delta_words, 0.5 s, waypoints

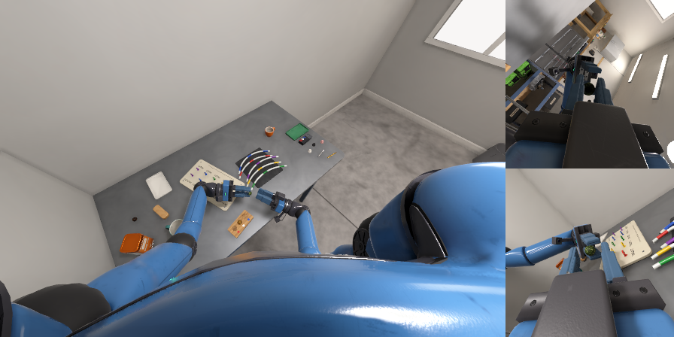R 34 756 335, -91 -18 37, 23 53 82, 38. L -25 767 349, 99 12 -1, 11 -86 51, 21. Base. Camera 907, 0 84 54, 100 0 0

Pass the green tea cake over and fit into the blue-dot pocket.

R left 34 down 1 away 5 tipaway 2 tipleft 2 L near 1 tipaway 0 close 5 B500500500
